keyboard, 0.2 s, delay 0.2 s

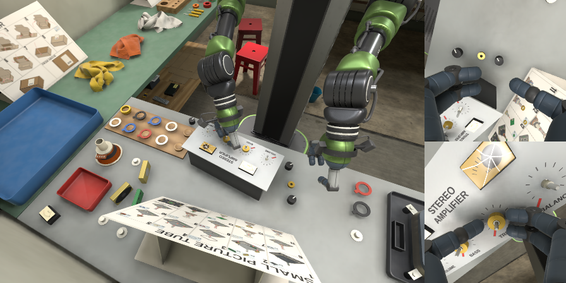R 25 583 423, 0 100 0, -39 0 92, 26, tips 0 -22 130, 12 21 131, -12 21 131. L 259 537 277, 0 100 0, -2 0 -100, 34, tips 0 26 129, 12 -25 130, -12 -25 131. Base. Camera 703, -3 81 58, 100 4 0

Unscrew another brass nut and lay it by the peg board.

R> w1 q1 x8 thumb 0 5 0 index 0 -5 0 middle 0 -5 0
